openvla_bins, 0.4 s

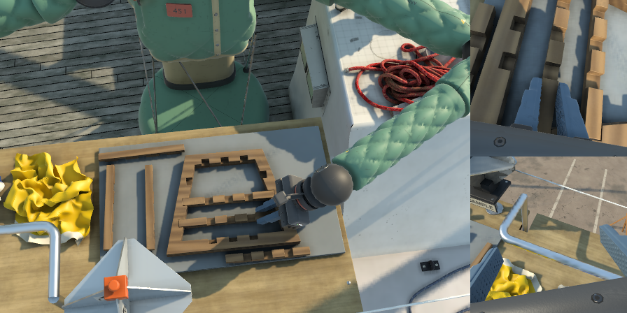R -509 13 942, 29 94 18, -79 34 -51, 110. L 64 138 1231, -67 38 64, -10 -90 42, 17. Camera 1212, 1 -42 -91

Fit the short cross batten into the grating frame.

128 128 128 128 128 128 255 128 125 121 128 128 128 75
